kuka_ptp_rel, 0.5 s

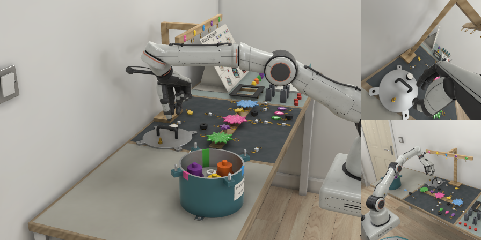R joints -17 54 37 -79 122 53, 770 72 130, -8 -2 -100, 13 -99 1, 37, tips 22 37 176, 33 96 178, 9 96 177, -14 57 93, -30 56 84. Torso joints 374. Base. Camera -49 1576 790, 43 -82 -37, -89 -45 -3

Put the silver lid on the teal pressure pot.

PTP_REL {A1 3.11, A2 6.79, A3 -6.36, A4 3.12, A5 -5.26, A6 5.14}
GRIP(40.4)
SET_thumb({thumb_x 0.0, thumb_y -2.1, thumb_z 1.0})
SET_index({index_x 0.4, index_y 1.5, index_z 0.4})
SET_middle({middle_x 0.0, middle_y 1.3, middle_z 1.0})
SET_ring({ring_x -1.0, ring_y -0.6, ring_z 1.5})
